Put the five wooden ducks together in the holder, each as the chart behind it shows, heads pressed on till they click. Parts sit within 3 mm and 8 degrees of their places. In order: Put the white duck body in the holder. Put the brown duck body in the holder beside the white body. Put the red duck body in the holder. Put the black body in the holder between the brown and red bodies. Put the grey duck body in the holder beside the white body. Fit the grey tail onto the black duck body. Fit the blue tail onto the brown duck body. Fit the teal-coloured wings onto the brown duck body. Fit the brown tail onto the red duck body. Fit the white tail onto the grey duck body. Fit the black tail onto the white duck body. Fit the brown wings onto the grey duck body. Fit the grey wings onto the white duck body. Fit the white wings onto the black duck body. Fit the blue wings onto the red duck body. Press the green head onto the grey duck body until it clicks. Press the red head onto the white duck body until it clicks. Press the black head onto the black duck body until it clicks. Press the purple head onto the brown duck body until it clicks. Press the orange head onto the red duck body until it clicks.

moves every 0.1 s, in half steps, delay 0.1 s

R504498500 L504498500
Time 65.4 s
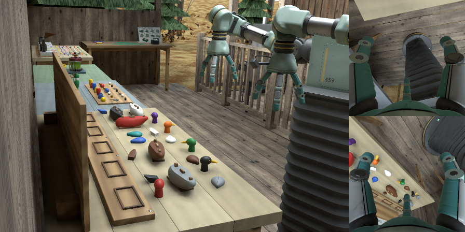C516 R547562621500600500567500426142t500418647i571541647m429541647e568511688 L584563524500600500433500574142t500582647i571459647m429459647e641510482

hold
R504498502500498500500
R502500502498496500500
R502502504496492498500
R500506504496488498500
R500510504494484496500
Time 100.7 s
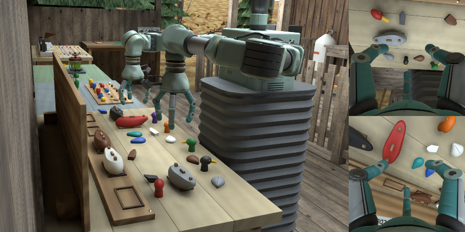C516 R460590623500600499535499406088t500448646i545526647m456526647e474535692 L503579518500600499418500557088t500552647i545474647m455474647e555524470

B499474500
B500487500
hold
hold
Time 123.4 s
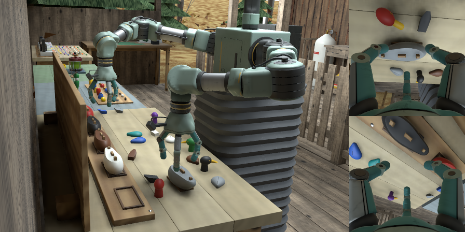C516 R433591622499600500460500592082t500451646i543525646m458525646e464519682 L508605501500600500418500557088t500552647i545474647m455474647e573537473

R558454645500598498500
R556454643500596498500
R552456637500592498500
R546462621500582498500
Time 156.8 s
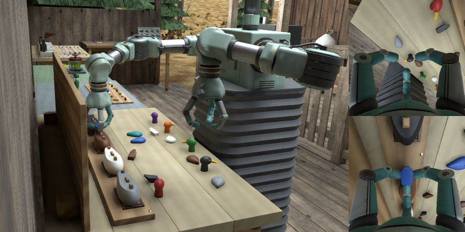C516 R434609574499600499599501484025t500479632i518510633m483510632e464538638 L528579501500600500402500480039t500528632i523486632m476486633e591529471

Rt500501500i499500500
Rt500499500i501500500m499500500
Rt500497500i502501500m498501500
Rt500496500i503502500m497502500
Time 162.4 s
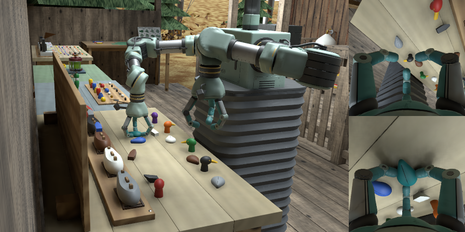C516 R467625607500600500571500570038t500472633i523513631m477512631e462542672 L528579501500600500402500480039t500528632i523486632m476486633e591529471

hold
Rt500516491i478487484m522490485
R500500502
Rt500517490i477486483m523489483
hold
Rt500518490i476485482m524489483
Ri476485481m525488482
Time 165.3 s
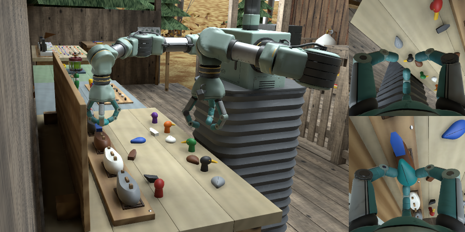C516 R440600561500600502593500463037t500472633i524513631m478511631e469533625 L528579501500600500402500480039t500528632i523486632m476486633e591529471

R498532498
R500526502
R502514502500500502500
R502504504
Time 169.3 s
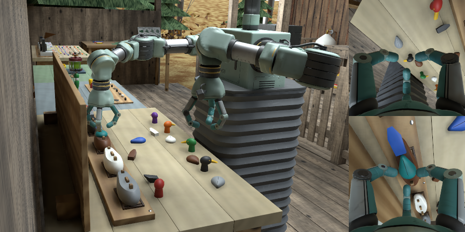C516 R439602560497600502590504456041t500471632i525514632m476514632e470535623 L528579501500600500402500480039t500528632i523486632m476486633e591529471

R538476487498510498500t500508497i489494495m510494495
R568490473498518498500t500498502i504502503m495503503
R597506460498524498500m495503503
R617524450498528496500
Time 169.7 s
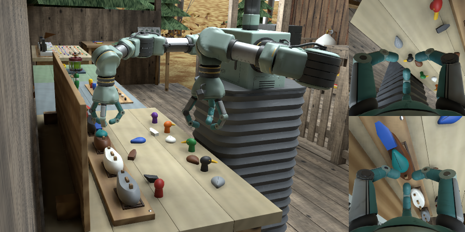C516 R446599557498600502587503450030t500475631i519511630m481511630e470533623 L528579501500600500402500480039t500528632i523486632m476486633e591529471

R619538448496528496500i503502502
R601550458496524498500
R581556467496520498500
R552560481498514498500
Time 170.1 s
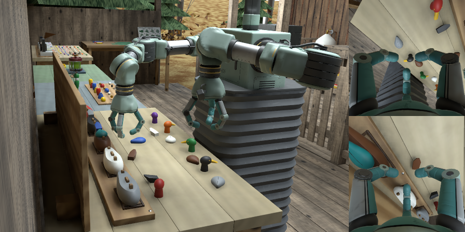C516 R463606548499600501579501438039t500472632i523513633m476514632e473537618 L528579501500600500402500480039t500528632i523486632m476486633e591529471

R534558489
R518542496500504500500
R510522500
hold
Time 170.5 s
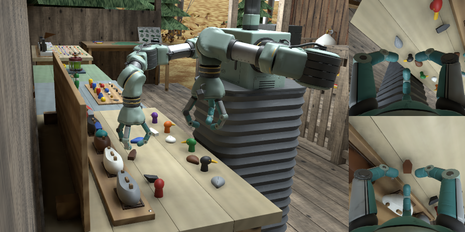C516 R469615546500600500576500434039t500472632i523514633m476514632e475544616 L528579501500600500402500480039t500528632i523486632m476486633e590529471

hold
hold
R500510504
R500524504498500500500
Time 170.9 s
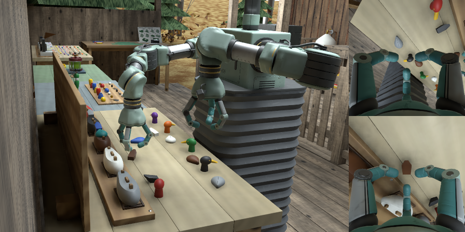C516 R469615546500600500575500434039t500472632i523514633m476514632e475545616 L528579501500600500402500480039t500528632i523486632m476486633e591529471

R500538502
R502542502
R502536502
R502528504
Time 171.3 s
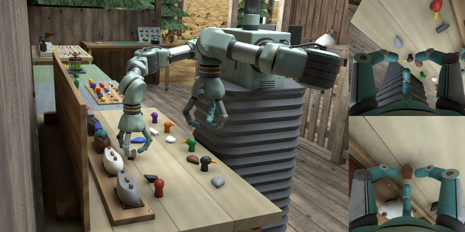C516 R469621546500600500575500434039t500472632i523514633m476514632e475548615 L528579501500600500402500480039t500528632i523486632m476486633e591529471

R502516504
hold
hold
Rt500506500i496498500m503498500
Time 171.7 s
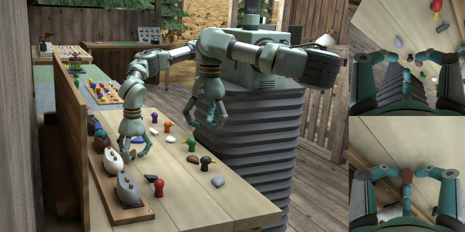C516 R469624546500600500575500434039t500472632i523514633m476514632e476551615 L528579501500600500402500480039t500528632i523486632m476486633e591529471

Rt500507500m504498500
Ri496497500
Rt500503500i496498500m504498500
Rt500498500i499499500m501500500
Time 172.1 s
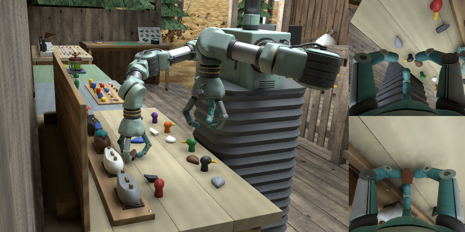C516 R469624546500600500575500434029t500479632i520511633m480512632e476551615 L528579501500600500402500480039t500528632i523486632m476486633e591529471

Rt500499499i498499498m501499499
hold
Rt500502499i498498498m502499499
Ri498499500
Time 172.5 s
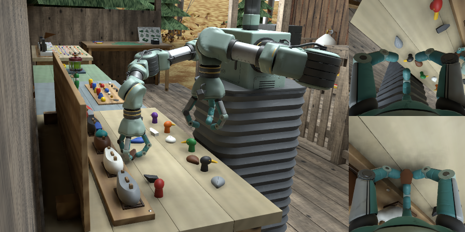C516 R469624546500600500575500434028t500478632i518511632m481511632e476551615 L528579501500600500402500480039t500528632i523486632m476486633e591529471

hold
Rt500501500m501499500
hold
hold
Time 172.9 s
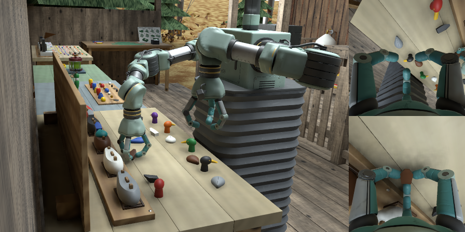C516 R469624546500600500575500434026t500478632i517511632m482511632e476551615 L528579501500600500402500480039t500528632i523486632m476486633e591529471

R502480504
R502464504
R498448508
R496444514500498500500
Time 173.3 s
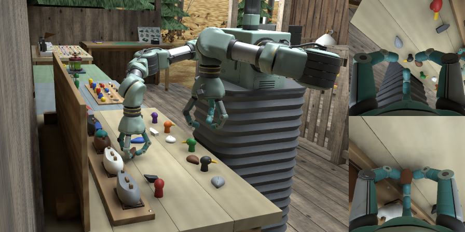C516 R469622546500600499575500434026t500478632i517511632m482511632e476549616 L528579501500600500402500480039t500528632i523486632m476486633e591529471

R488442528500496500500
R477442544500494500500
R461448571500490500500
R446452595500486500500
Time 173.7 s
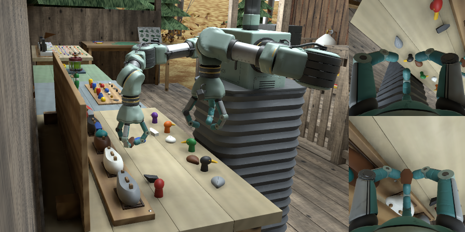C516 R467614549500600499576500436026t500478632i517511632m482511632e473544619 L528579501500600500402500480039t500528632i523486632m476486633e591529471

R432462619500482500500
R422470635500480500500
R418476643500478500500e462484625
R417478647500478500500
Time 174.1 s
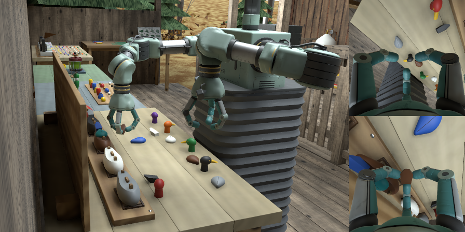C516 R457608565500600499582500442026t500478632i517511632m482511632e465538635 L528579501500600500402500480039t500528632i523486632m476486633e590529471

R417478647500478500500
R417478649500478500500
R415478649500478500500
R415478649500478500500
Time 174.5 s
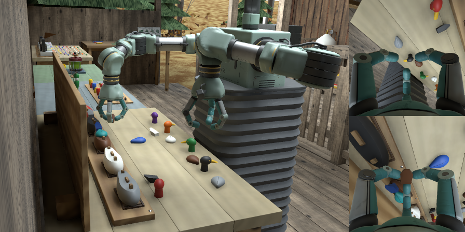C516 R442604591500600499589500454026t500478632i517511632m482511632e461535657 L528579501500600500402500480039t500528632i523486632m476486633e591529471

R415480649500478500500
R415480647502478500500
R415478647502476502500
R415478647500476502500
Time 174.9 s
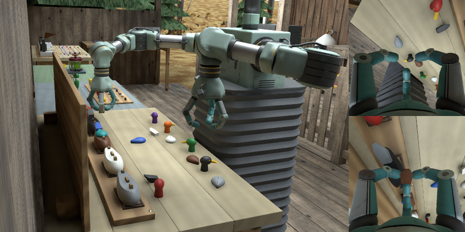C516 R429601614500600499594500465026t500478632i517511632m482511632e462532675 L528579501500600500402500480039t500528632i523486632m476486633e591529471

R415478649500478502500
R415480649500478500500
R418482645500478500500
R420484639500478500500i499498499
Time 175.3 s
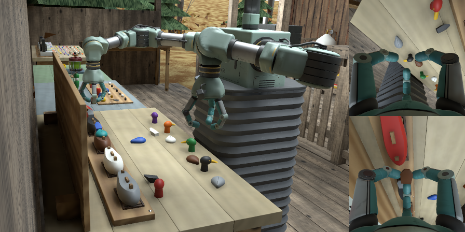C516 R415598637500600499597500477026t500478632i517511632m482511632e464529687 L528579501500600500402500480039t500528632i523486632m476486633e591529471

R430494625500480502500
R440506605500484502500
R457518581500488502500
R469526557500490502500
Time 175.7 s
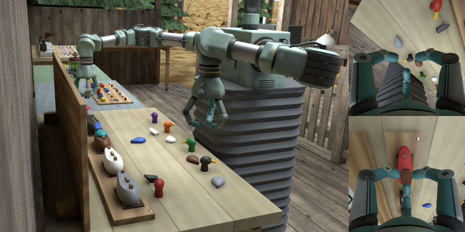C516 R405597655500600498599500486026t500478632i518510632m482510632e465529692 L528579501500600500402500480039t500528632i523486632m476486633e591529471

R481532536
R490536522
R496528512
hold
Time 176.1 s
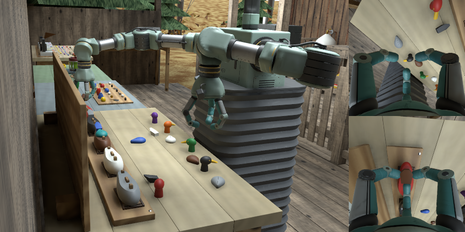C516 R400603662499600498600500491026t500478632i518510632m482510632e465532691 L528579501500600500402500480039t500528632i523486632m476486633e591529471

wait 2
R504498500
hold
R504500500
R504504498500504500500
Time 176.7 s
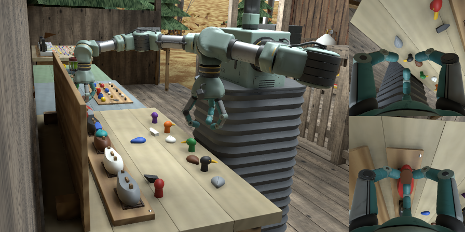C516 R400605663499600498600501491026t500478632i518510632m482510632e465534691 L528579501500600500402500480039t500528632i523486632m476486633e591529471

R504510496500504502500
R504512496
R504512498
R504512500
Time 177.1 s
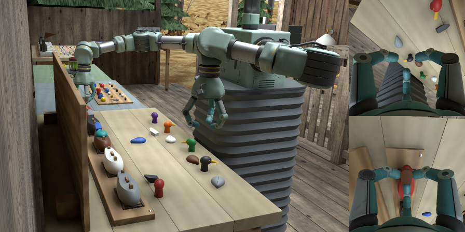C516 R400607662498600498599501489026t500478632i518510632m482510632e465535691 L528579501500600500402500480039t500528632i523486632m476486633e591529471

R504510500
R504508500
hold
hold
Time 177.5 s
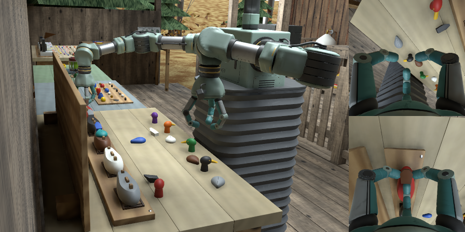C516 R400609662498600498599502489026t500478632i518510632m482510632e465536691 L528579501500600500402500480039t500528632i523486632m476486633e591529471

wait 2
R502498502
Ri499499500
Rt500501500i499500500
Rt500499500i501500500m499500500
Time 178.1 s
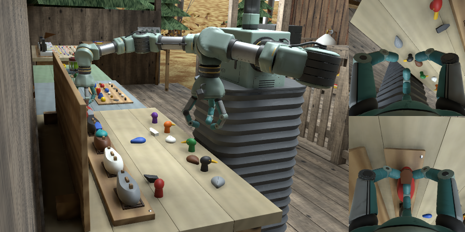C516 R400609662498600498599502489026t500478632i518510632m482510632e465536691 L528579501500600500402500480039t500528632i523486632m476486633e591529471

Rt500497500i502501500m498501500
Rt500496500i503502500m497502500
Rt500495500i504502500m496503500
Rt500497500i505503500
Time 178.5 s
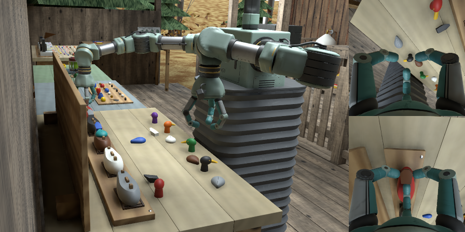C516 R400609662498600498599502489032t500475632i520511632m480512632e465536691 L528579501500600500402500480039t500528632i523486632m476486633e591529471

Rm497502501
hold
hold
R504496500 L500500506
R504486500 L491506530
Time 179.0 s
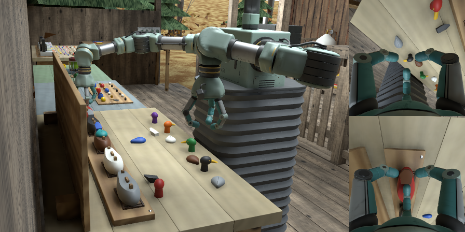C516 R400609662498600498599502489039t500472632i524514632m476514633e465536691 L528579501500600500402500480039t500528632i523486632m476486633e591529471

R504474500 L479514560
R502458502 L466524595
R504448502t500497500i503502500m497502500 L454530621
R508446504t500493503i506504504m493504504 L448536641
